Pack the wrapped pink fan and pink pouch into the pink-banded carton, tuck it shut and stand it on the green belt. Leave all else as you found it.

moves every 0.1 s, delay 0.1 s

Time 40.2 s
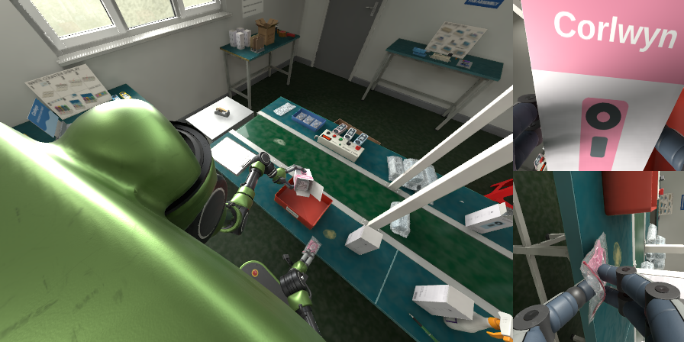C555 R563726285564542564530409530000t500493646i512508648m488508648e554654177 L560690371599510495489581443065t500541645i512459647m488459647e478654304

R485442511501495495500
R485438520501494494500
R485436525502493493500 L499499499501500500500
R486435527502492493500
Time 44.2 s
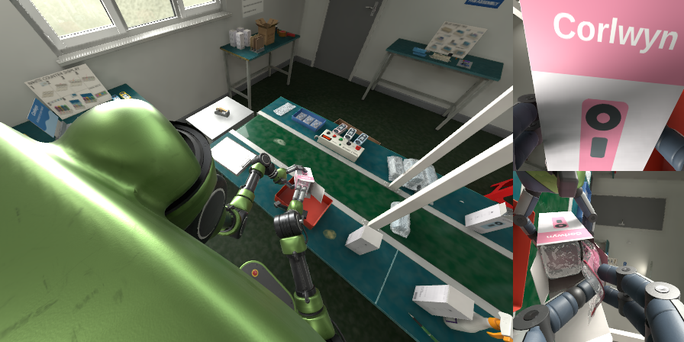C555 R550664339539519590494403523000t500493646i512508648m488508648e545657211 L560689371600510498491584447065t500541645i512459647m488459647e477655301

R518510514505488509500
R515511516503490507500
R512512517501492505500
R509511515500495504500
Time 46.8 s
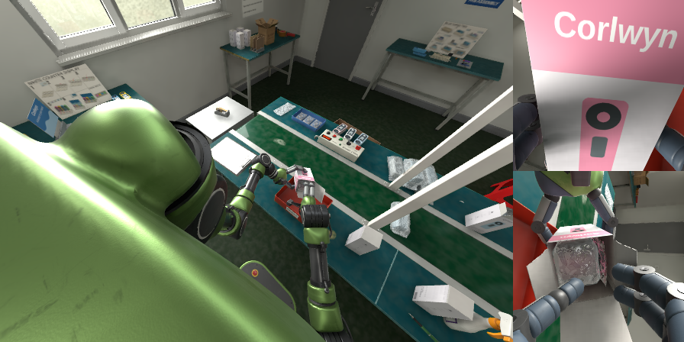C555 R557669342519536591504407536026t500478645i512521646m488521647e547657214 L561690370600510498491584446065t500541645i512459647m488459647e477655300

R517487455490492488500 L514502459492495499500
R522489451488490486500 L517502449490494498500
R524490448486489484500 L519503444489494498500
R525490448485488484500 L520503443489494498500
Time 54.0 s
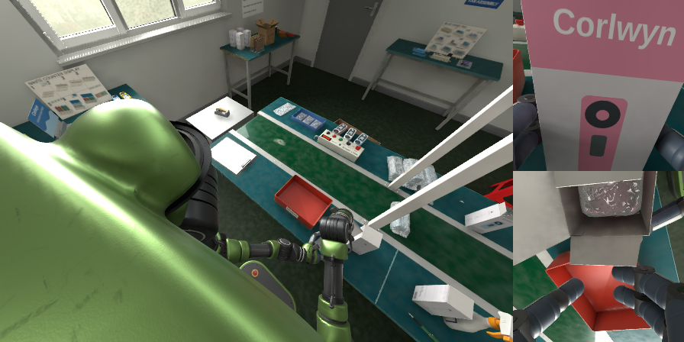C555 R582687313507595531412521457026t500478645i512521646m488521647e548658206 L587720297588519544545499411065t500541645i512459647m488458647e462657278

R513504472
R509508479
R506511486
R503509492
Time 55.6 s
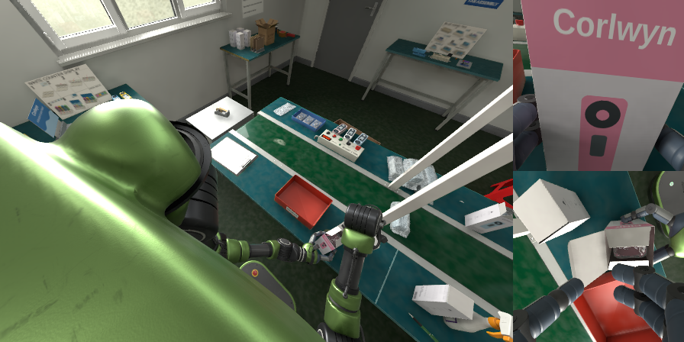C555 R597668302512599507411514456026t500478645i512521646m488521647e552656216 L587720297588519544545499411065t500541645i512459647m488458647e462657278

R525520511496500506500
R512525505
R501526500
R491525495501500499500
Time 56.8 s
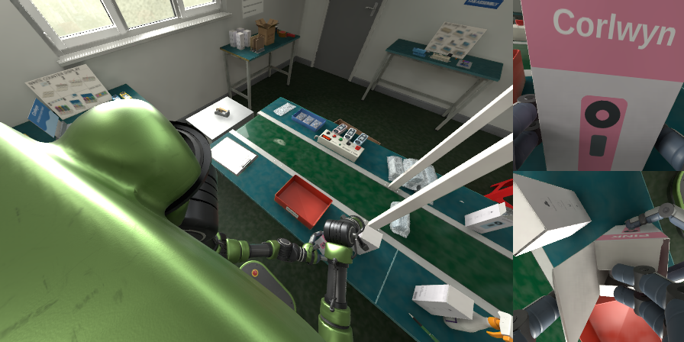C555 R593686300526596513414529458026t500478645i512521646m488521647e548658204 L587720297588519544545499411065t500541645i512459647m488458647e462657278

R486507492503500494500
R485502492502500496500
R484498492502500497500
R483494491
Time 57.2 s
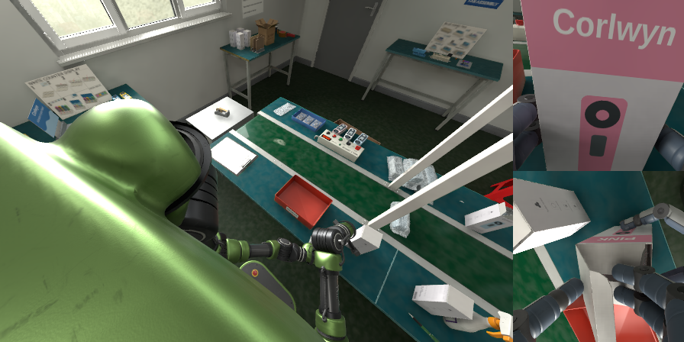C555 R588689298533593516416536459026t500477645i512521646m488521647e547658198 L587720297588519544545499411065t500541645i512459647m488458647e462657278

R482490491
R482489490498500504500
R482490490495500509500
R485494492492500515500
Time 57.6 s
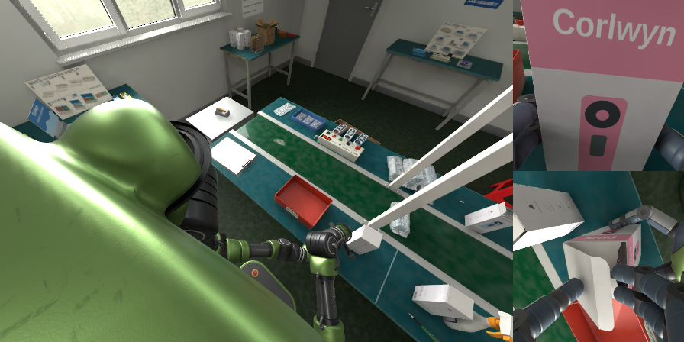C555 R583686295532593516416536459026t500478645i512521646m488521647e547657195 L587720297588519544545499411065t500541645i512459647m488458647e462657278

R488500494491500518500
R492504496491500517500
R495506497493500515500
R498505498495500510500
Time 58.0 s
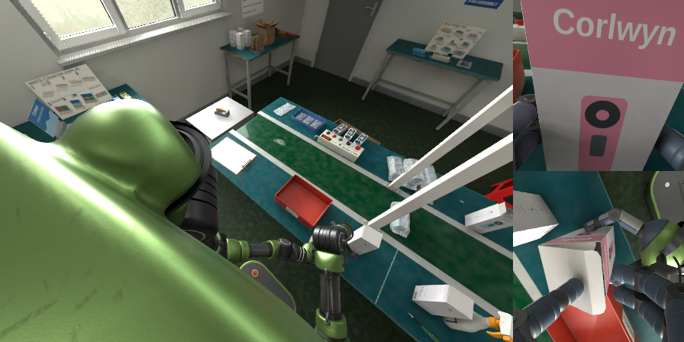C555 R579686293515599507411517457026t500478645i512521646m488521647e547658198 L587720297588519544545499411065t500541645i512459647m488458647e462657278

hold
hold
hold
hold
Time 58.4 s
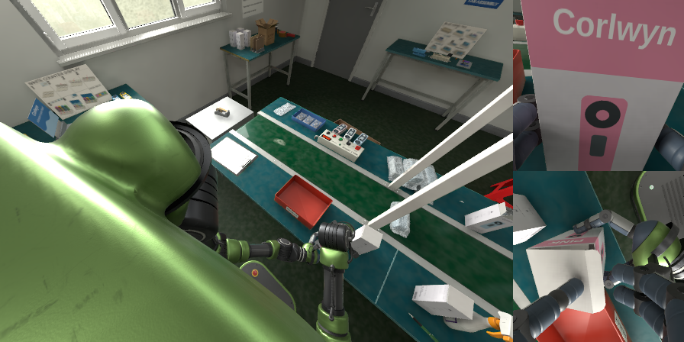C555 R578687293508600504411509456026t500478645i512521646m488521647e547658201 L587720297588519544545499411065t500541645i512459647m488458647e462657278

R501500501500500499500
R502501502501499498500
R504502502502499497500
R505503502503500495500
R504504501505500491500
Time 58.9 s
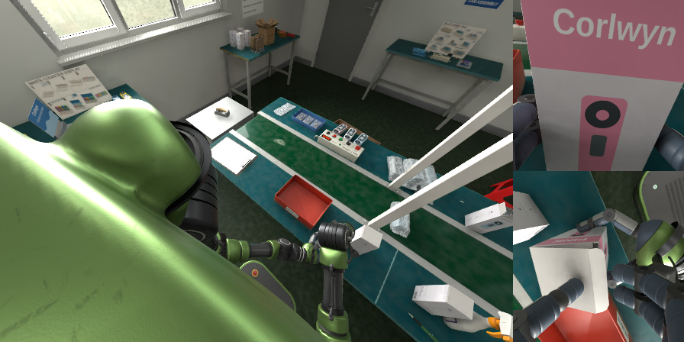C555 R579688294510599505411511456026t500478645i512521646m488521647e547658201 L587720297588519544545499411065t500541645i512459647m488458647e462657278

R503504501507500487500
R502504501507500486500
R503504501506500488500
R504503502503500494500
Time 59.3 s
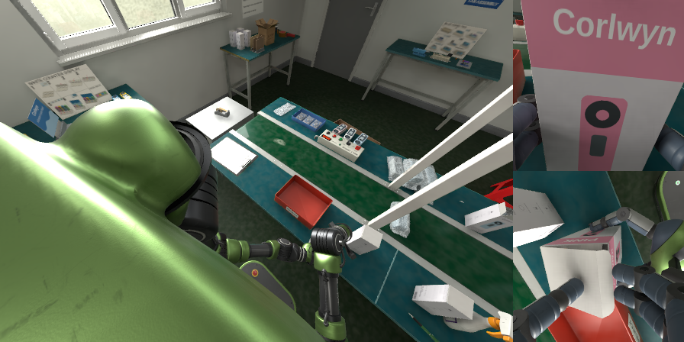C555 R581689294523597511413525457026t500478645i512521646m488521647e547658197 L587720297588519544545499411065t500541645i512459647m488458647e462657278

R505502502500500500500
R505502502496500507500
R505502502494500511500
R503502501494500513500
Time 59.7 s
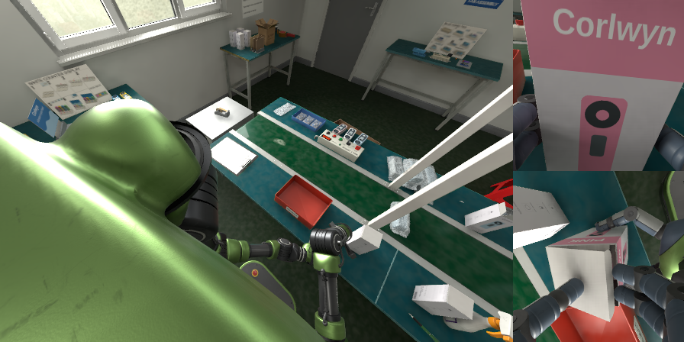C555 R582690295522597511413525457026t500478645i512521646m488521647e547658197 L587720297588519544545499411065t500541645i512459647m488458647e462657278

R502501501494500512500m500499500
R501501500t500503499i500497499m500496499
R500500500498500505500t500506499i500495499m500495499
R500500499499500502500t500506498m500494498
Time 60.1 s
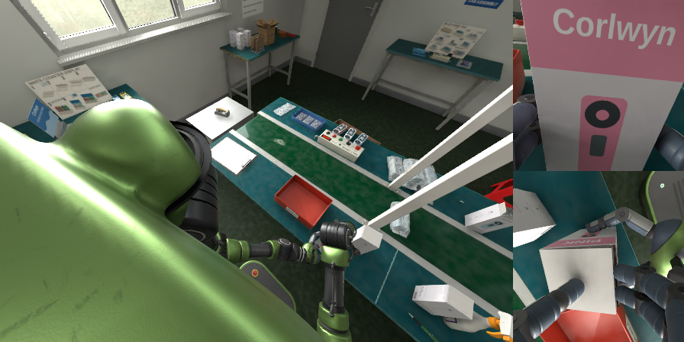C555 R583690295511599505411512456026t500478645i512522646m488522647e547658202 L587720297588519544545499411065t500541645i512459647m488458647e462657278

Ri500495499
Rt500504499m500495499
R500500500t500501500i500497499m500497499
Rt500499501i500498500m500498500 Lt500495499i500505499m500505499
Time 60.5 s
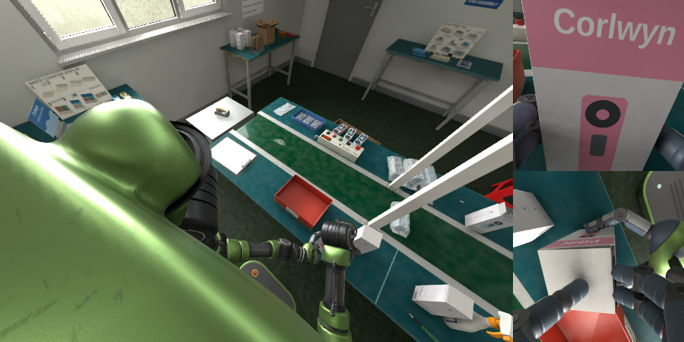C555 R583690295510599505411511456020t500483643i512520646m488520646e547658202 L587720297588519544545499411065t500541645i512459647m488458647e462657278

R498500499499500503500t500498501i500499500 Lt500498500i500502500m500502500
R497499498497500505500t500497501m500499500 Lt500501500i500499500m500499500
R495498497496500509500 Lt500502500i500498500m500498500
R494497497494500511500t500498501 Lt500502500i500497500m500497500
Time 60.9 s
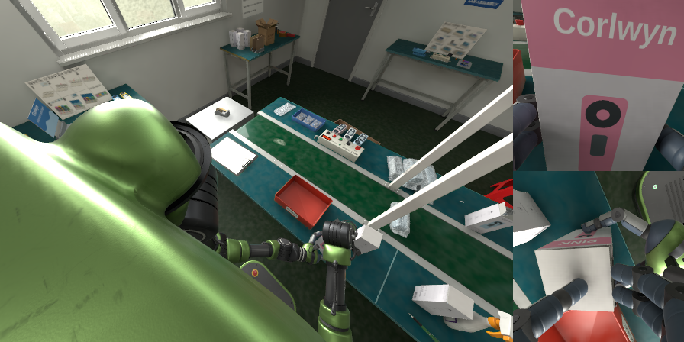C555 R582690295507600503411507456022t500481644i512520646m488520646e548658203 L587720297588519544545499411068t500542645i512458647m488457647e462657278

R493499497495500511500t500498501i500501500m500501500 Li500498500m500498500
R494501497496500508500t500498501 Lt500501500i500499500m500499500
R495502497
R496503497m500501500
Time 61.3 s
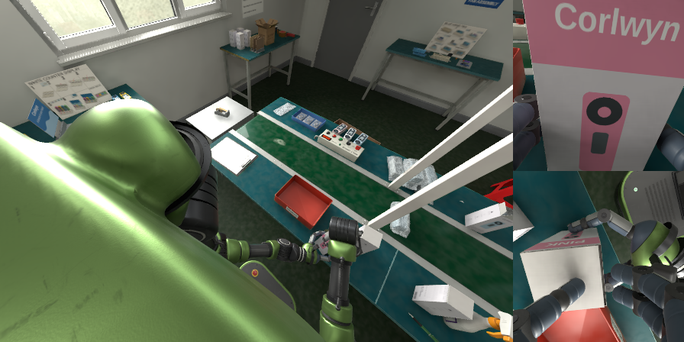C555 R580690294496600498410495456025t500478645i512520646m488520646e548658206 L586720297588519544545499411071t500544645i512456647m488456647e462657278

hold
Lt500501500
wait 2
R499498498t500491500i500508500m500508500 Lt500504500i500497500m500497500
R499493498t500480500i500517500m500516500 L500498499
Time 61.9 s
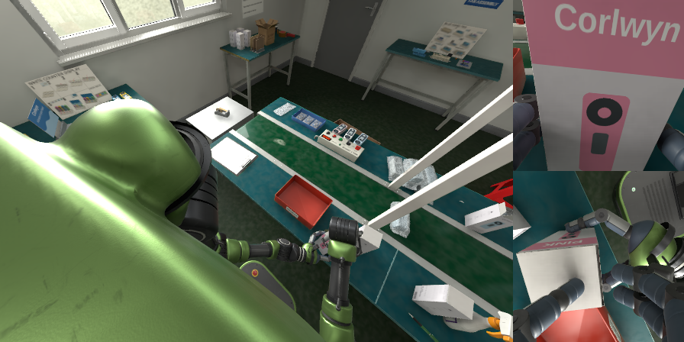C555 R580690294495600498411495456025t500478645i512520646m488521647e548658206 L586720297588519544545499411072t500545645i512456647m488456647e462657278

R502482494501500501500t500477499i500516500m500516500 Lt500503500
R506472488503500502500t500487500i500511500
R513465477506500503500t500498500 L499497499499500503500
R520464468509501504500 L500495499498500506500
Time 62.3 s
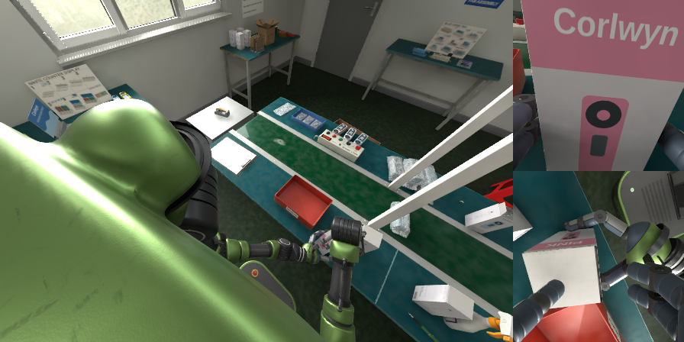C555 R580686293494600499411494456061t500458645i512536647m488536647e548658206 L586720297588519544545499411078t500548645i512453647m488453647e461657278

R531467462510503504500t500503500 L500491499496501509500
R539473459510505504500 L500487499494501512500
R548480460509508504500 L500484500493500514500
R553485461509510503500 L500483501493500516500
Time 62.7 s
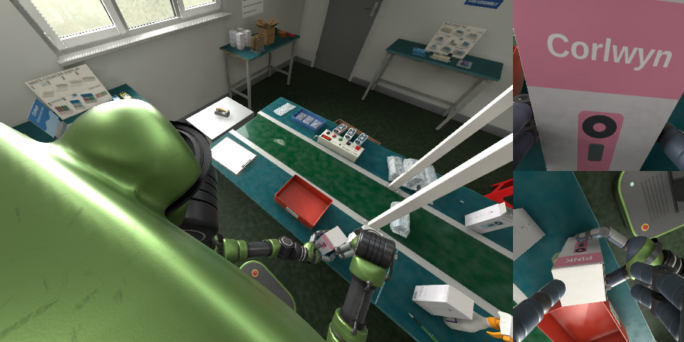C555 R589676282490599509410495457060t500460645i512537647m488538647e546658199 L587718297586528542544499410078t500548645i512453647m488453647e458657278

R556488462508511503500 L500483501493499516500
R557489463508512502500 L500483501492500516500
R556490464507512502500 L499484501492499516500
R553490466507511501500 L499485501493499516500
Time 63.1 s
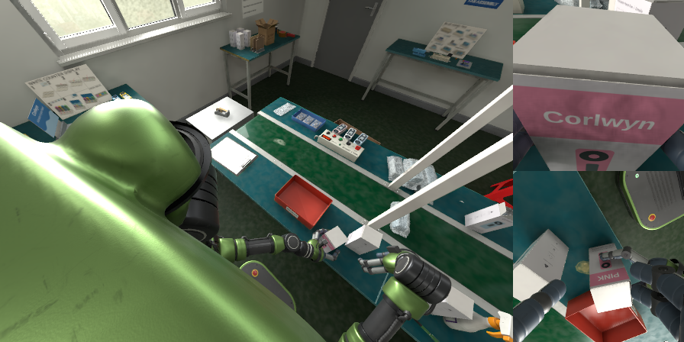C555 R606672270487597520406494467060t500460645i512538647m488538647e545658198 L587713297580545539544499410078t500548645i512453647m488453647e455657277

R543492472506509501500 L499488502494499513500
R531494479504506501500 L499491502496499510500
R517497487502504500500
R508498493 L498497500499500503500
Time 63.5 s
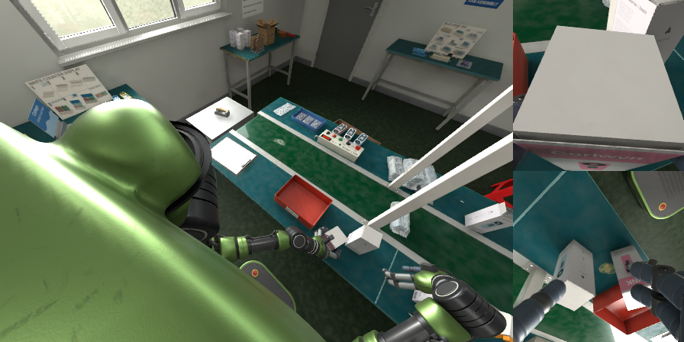C555 R621669261488595528403494477060t500460645i512538647m488538647e547658201 L587709297572559536544500410078t500548645i512453647m488453647e456657277

hold
L499499499
R499499500500500500500
hold
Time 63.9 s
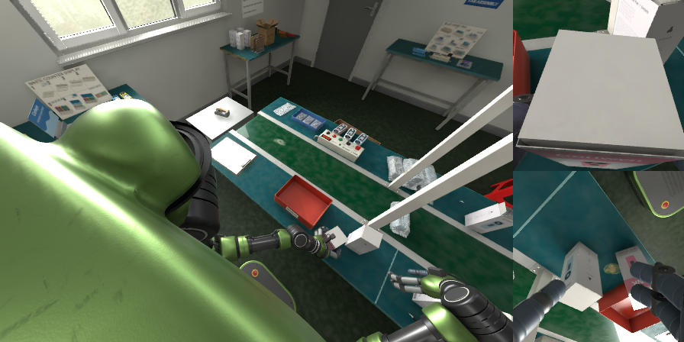C555 R623669260489595529402495479060t500460645i512538647m488538647e548658202 L586709297571562535544500410078t500548645i512453647m488453647e456657277

Lt500495500i500505500m500505500
hold
Lt500495500
Lt500495500i500505500m500505500
Lt500495500i500505500m500505500
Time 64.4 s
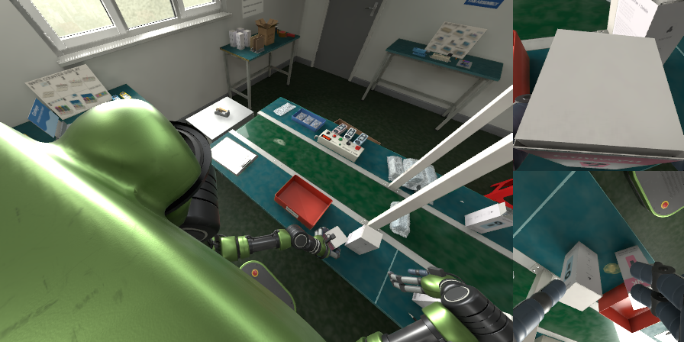C555 R623669260488595529402495479060t500460645i512538647m488538647e548658202 L586709297571562535544500410069t500543645i512457647m488457647e456657277

Lt500499500i500500499m500500499
Lt500496500i500502500m500502500
Lt500493500i500505500m500505500
hold
Lt500493499i500507499m500506499
hold
hold
Li500506500m500506500
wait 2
L499498500
L499494500
L499489500
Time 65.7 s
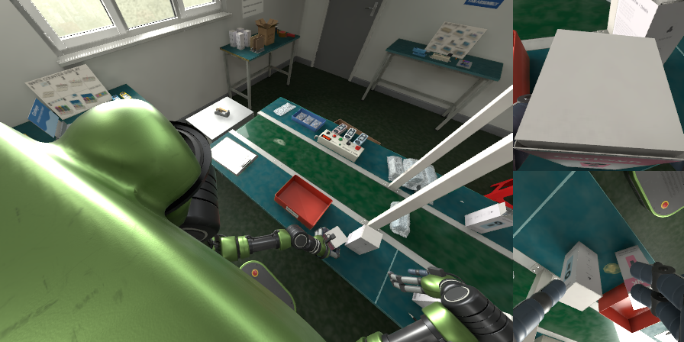C555 R623668260488595529402495479060t500460645i512538647m488538647e548658202 L586709297571562535544500410065t500541645i512459647m488459647e456657277

L501480503500499500500
L504470507500498500500
L508459514500496500500
L512451521500494500500
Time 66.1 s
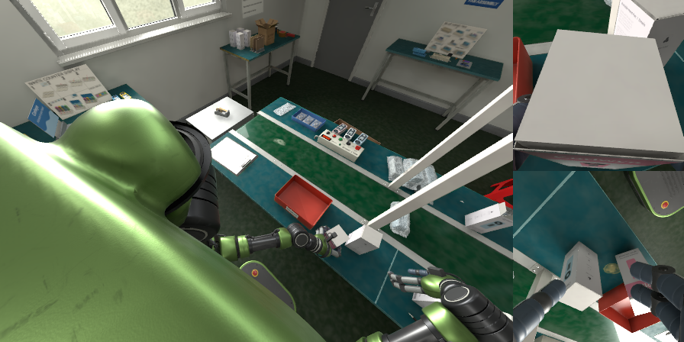C555 R623668260488595529402495479060t500460645i512538647m488538647e548658202 L587704298570562536545500411065t500541645i512459647m488459647e456657277

L516449530500492500500
L519450537500491499500
L521455543500490499500
L521461549500490499500
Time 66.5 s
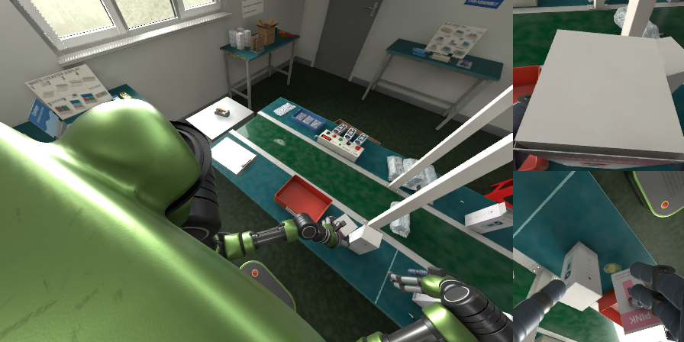C555 R623668260488595529402495479060t500460645i512538647m488538647e548658202 L592689306567562540551500414065t500541645i512459647m488459647e461657277

L521470554500489500500
L521478558500490500500
L521487560500490500500
L520494562500490500500
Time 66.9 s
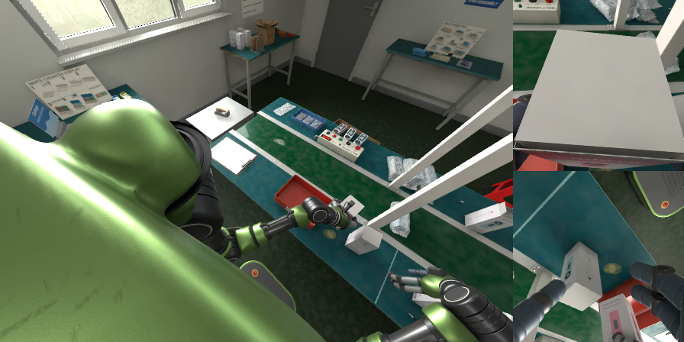C555 R623669260488595529402495479060t500460645i512538647m488538647e548658202 L599679323563562548561500421065t500541645i512459647m488459647e473658281

L519501563500491500500
L518507564501491500500
L516512564501491500500
L515517563501492500500
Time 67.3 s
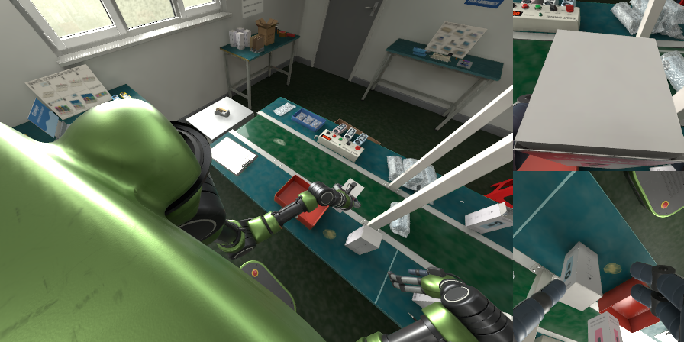C555 R623669260488595529402495479060t500460645i512538647m488538647e548658202 L605678343558562553568499427065t500541645i512459647m488459647e485656287

L514521562500492500500
L513524561500493500500
L511528561500493500500
L510531560500493500500
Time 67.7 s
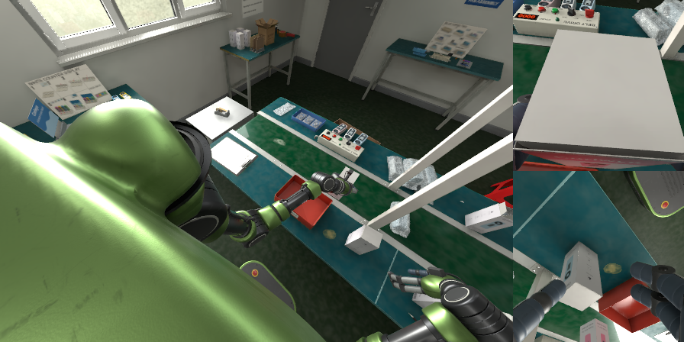C555 R623668259488595529402495479060t500460645i512538647m488538647e548658201 L611685363553562558574500433065t500541645i512459647m488459647e495652296

L509531556500493500500
L509529551500494500500
L507524542500495500500
L505517531
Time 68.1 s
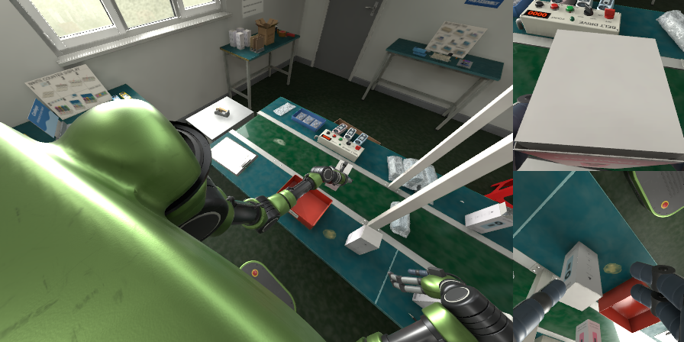C555 R623668259488595529402495479060t500460645i512538647m488538647e547658201 L614695382548562562579500439065t500541645i512459647m488459647e505646306

L502510520500498500500
hold
L499501503500499500500
hold
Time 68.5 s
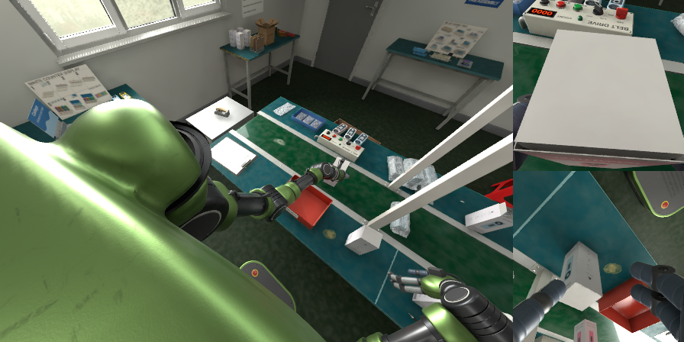C555 R623668259488595529402495479060t500460645i512538647m488538647e547658201 L616700390546562563581500441065t500541645i512459647m488459647e511640313

hold
hold
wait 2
L498497499
hold
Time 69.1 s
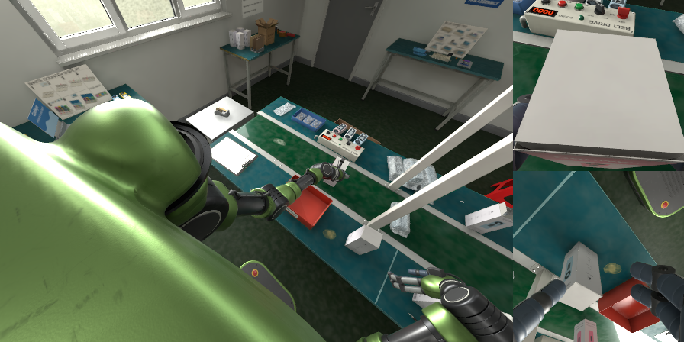C555 R623669259488595529402495479060t500460645i512538647m488538647e547658201 L616701390546562564581500442065t500541645i512459647m488459647e511640313

hold
hold
hold
L499501499
L499504499
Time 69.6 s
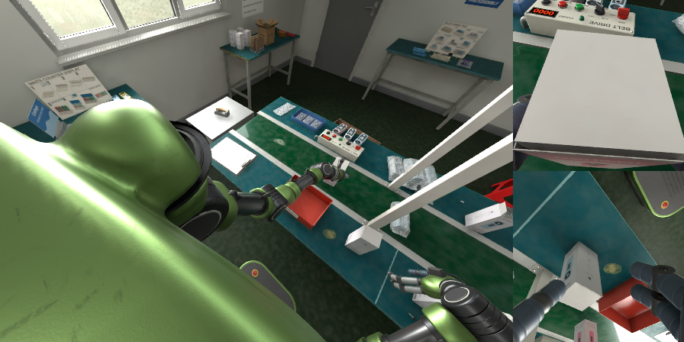C555 R623668259488595529402495479060t500460645i512538647m488538647e547658201 L616700390546562564581500442065t500541645i512459647m488459647e511640313

L499508499
L499512499
L498515499
L498516499
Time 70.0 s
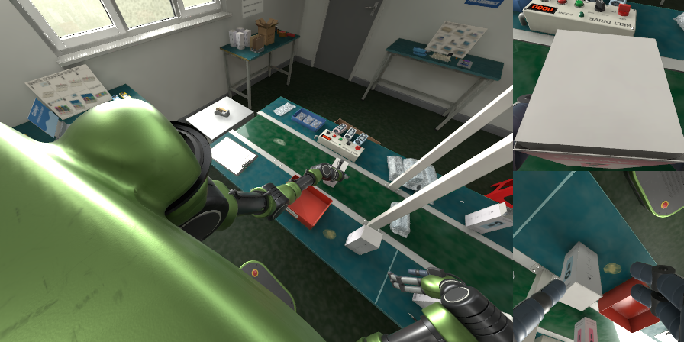C555 R623668259488595529402495479060t500460645i512538647m488538647e547658201 L616703390546562564581500442065t500541645i512459647m488459647e512639314

L498515500
L499512500
L499508499
L499505499
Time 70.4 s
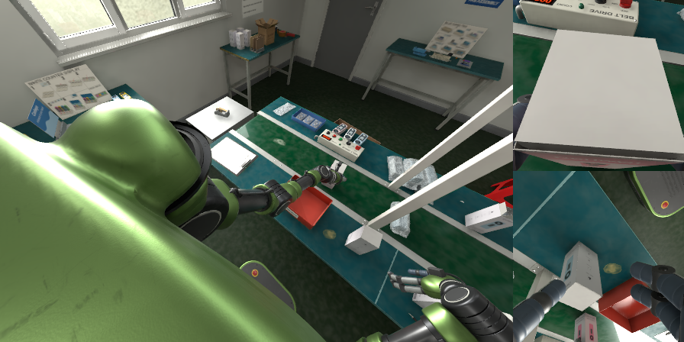C555 R623668259488595529402495479060t500460645i512538647m488538647e547658201 L616709391546562564581500442065t500541645i512459647m488459647e514637316

hold
hold
hold
hold
Lt500497500i500503500m500503500
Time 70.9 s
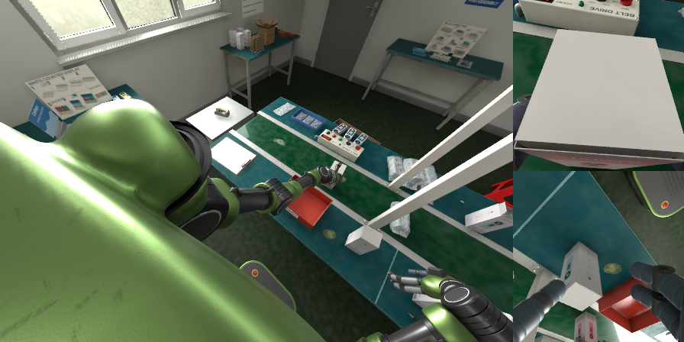C555 R623669259488595529402495479060t500460645i512538647m488538647e547658201 L616709391546562564581500442065t500541645i512459647m488459647e516636317

L498499498t500500501i500500501m500500501
Lt500502500i500498500m500498500
Lt500503500i500497500m500497500
L498498498t500504500i500496500m500496500
L497496497t500508500i500493500m500493500
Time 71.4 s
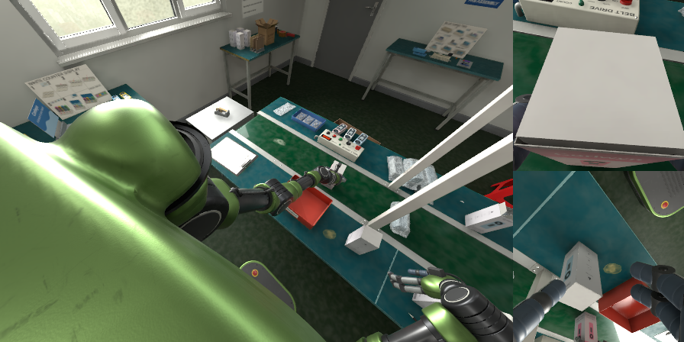C555 R623669259488595529402495479060t500460645i512538647m488538647e547658201 L616710390546562564581500442070t500544645i512456647m488456647e515636317

L495492493t500512500i500489500m500489500
L492487489
L488483484
L486478481501500500500
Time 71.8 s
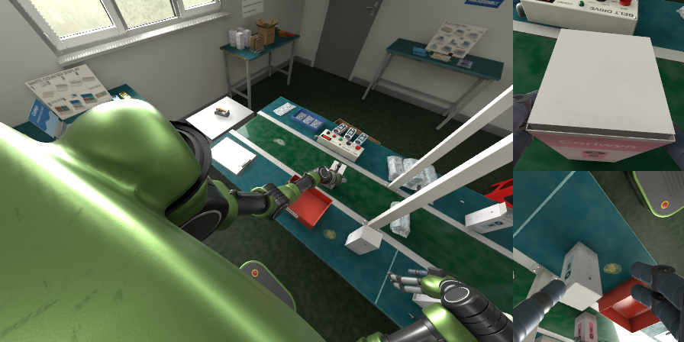C555 R623668259488595529402495479060t500460645i512538647m488538647e547658201 L614707388546562564581500442092t500555646i512446647m488446647e512639314

L483475478
L483471477
L481465475
L480459474
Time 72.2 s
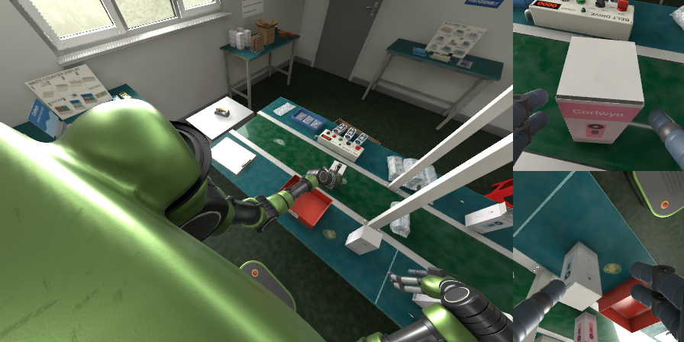C555 R623668259488595529402495479060t500460645i512538647m488538647e547658201 L609700382546562564581500442094t500556646i512445647m488445647e503647306

L479454472
L479451471
L480452472
L482457475
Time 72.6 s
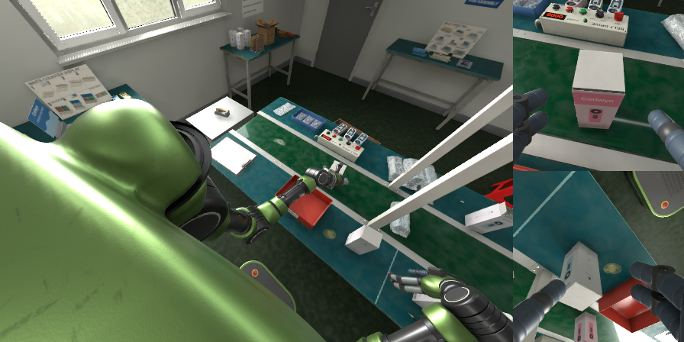C555 R623668259488595529402495479060t500460645i512538647m488538647e548658201 L603685373546562564581500442094t500556646i512445647m488445647e494652298

L485467481
L489476487
L494486492
hold
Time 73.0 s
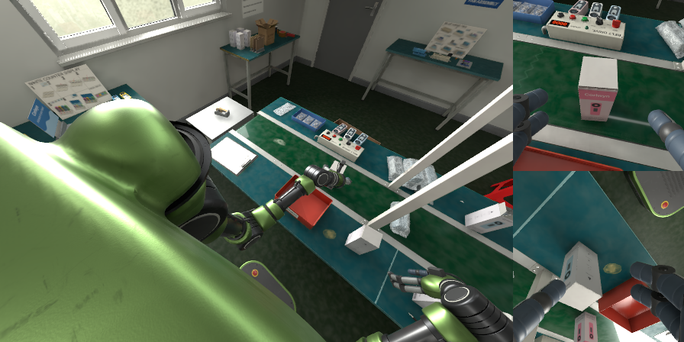C555 R623668260488595529402495479060t500460645i512538647m488538647e548658202 L599675367546562564581500442094t500556646i512445647m488445647e489654293

hold
hold
hold
hold
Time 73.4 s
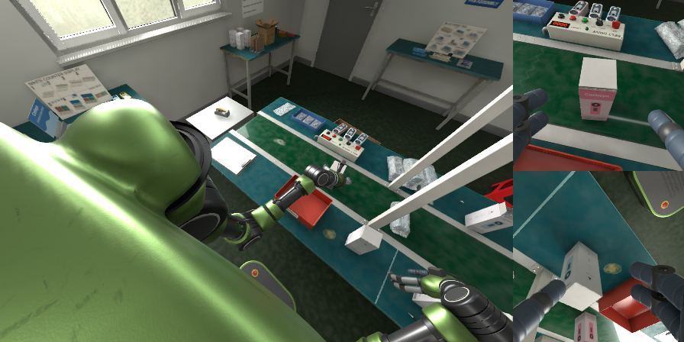C555 R623668260488595529402495479060t500460645i512538647m488538647e548658202 L598674367546562564581500442094t500556646i512445647m488445647e489655293

hold
hold
hold
hold
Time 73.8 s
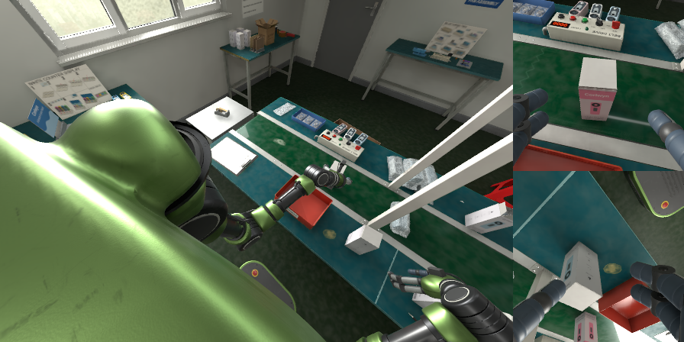C555 R623668260488595529402495479060t500460645i512538647m488538647e548658202 L598674367546562564581500442094t500556646i512445647m488445647e489655293

done
